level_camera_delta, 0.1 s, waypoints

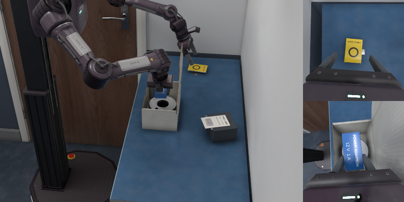R 39 1197 1679, 5 90 44, 99 0 -11, 54. L 222 1274 2105, 43 90 -11, -24 0 -97, 102. Base. Camera 1351, 0 60 80, 100 0 0

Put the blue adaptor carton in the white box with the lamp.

R505550500500500500490 L500552500500500500500 B501500500
